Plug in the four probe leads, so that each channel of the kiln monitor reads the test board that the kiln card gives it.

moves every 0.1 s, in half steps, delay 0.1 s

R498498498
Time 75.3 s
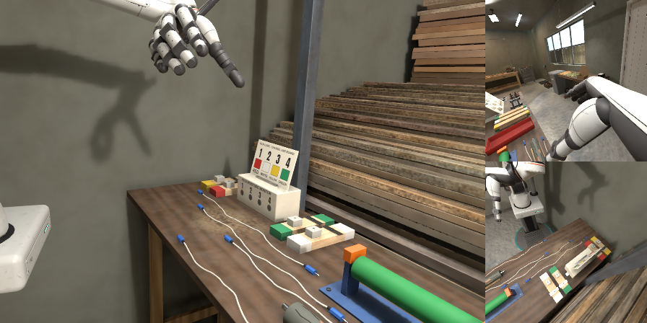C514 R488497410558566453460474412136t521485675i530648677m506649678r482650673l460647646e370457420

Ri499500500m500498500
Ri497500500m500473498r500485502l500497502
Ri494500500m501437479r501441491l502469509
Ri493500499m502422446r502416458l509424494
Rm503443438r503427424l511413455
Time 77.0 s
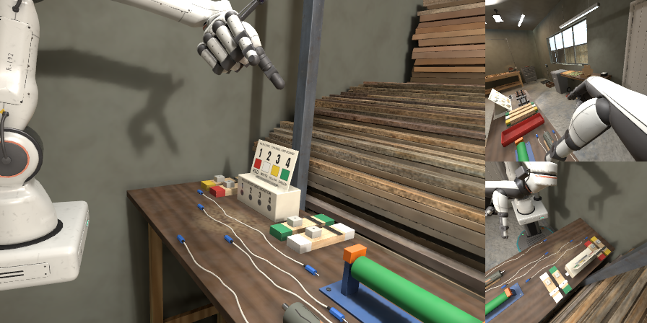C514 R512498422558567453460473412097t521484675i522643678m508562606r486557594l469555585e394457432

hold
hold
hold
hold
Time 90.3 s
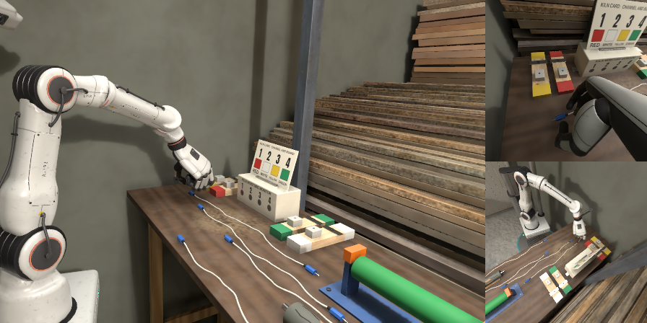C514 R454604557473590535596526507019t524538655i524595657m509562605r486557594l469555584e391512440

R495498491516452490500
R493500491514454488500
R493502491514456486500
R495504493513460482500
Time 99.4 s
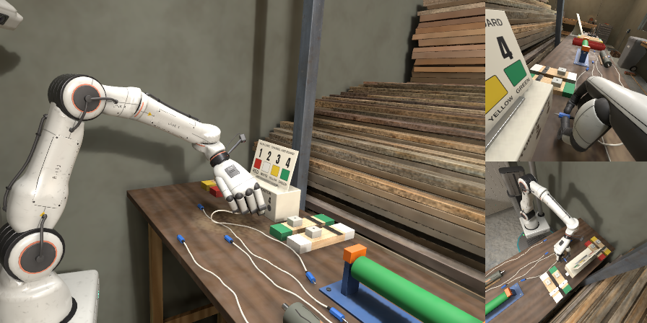C514 R515605504538591517543499410000t524551655i526578657m509564589r485561580l469559572e405517450

R508498501500504500500
R508498501500504500500
R508496501500504498500
R508496501500504498500
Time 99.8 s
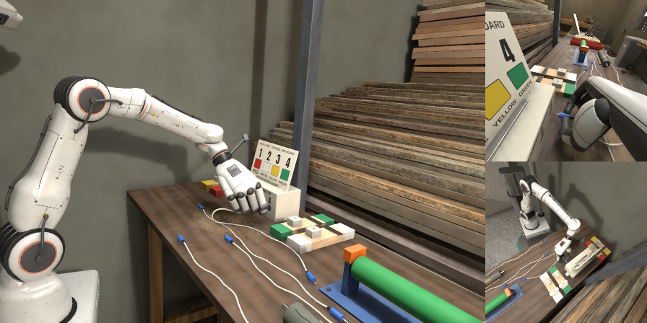C514 R517605505539591516540499409000t524551655i526578657m509564589r485561580l469559572e407518452

R508498501
R506500501
R506498503
R506496503
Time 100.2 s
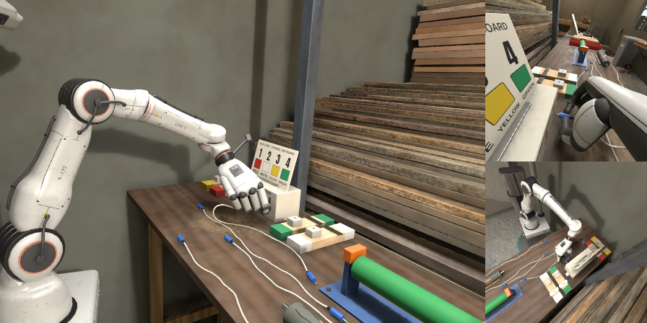C514 R518605505539591515539499408000t524551655i526578657m509564589r485561580l469559572e409519453

R508498503t501512495i502488494
Rt503514494i503487493
Rt504516492i503485491
Rt504518491i503483490
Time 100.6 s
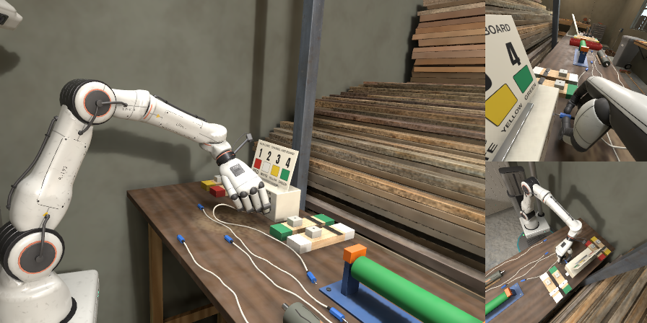C514 R519605506539591515539499408000t522551655i527578657m509564589r485561580l469559572e409519453

Rt504520490i503481489
Ri503480488
Rt505520490
hold
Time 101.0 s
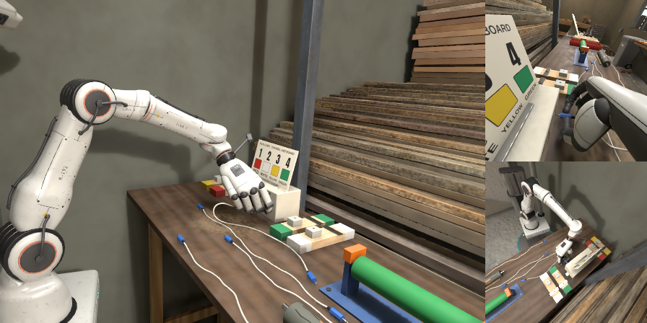C514 R519605506540591515539499408000t521552654i528578658m509564589r485561580l469559572e409519453

hold
R496498497t506519491i502481489
R493498495t505516492i501483490
R489498492t504514494i501486492r500501499
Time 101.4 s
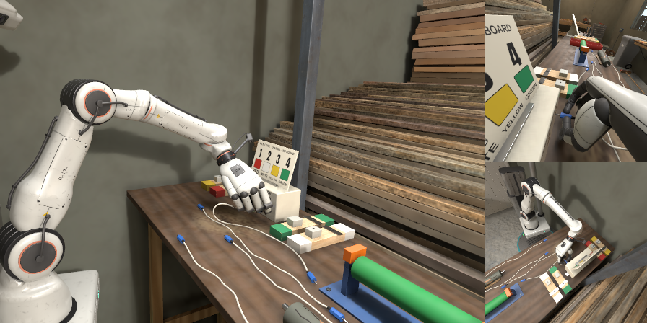C514 R519605506540591515539499408000t522552655i527578658m509564589r485561580l469559572e409519453

R489498490t503510496i498490494m500501498r500501498l500501499
Rt504507497i492494496
Ri499493496m500501499r500500499
Rt503506497m500500501
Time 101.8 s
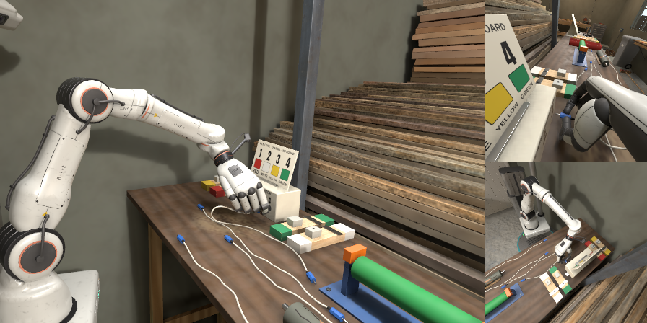C514 R517605505540591516539499408000t523551655i526578658m509565587r486562578l468560571e408518452

Rr500500501l501499501
R498498498
Ri501494497
Rm500499501
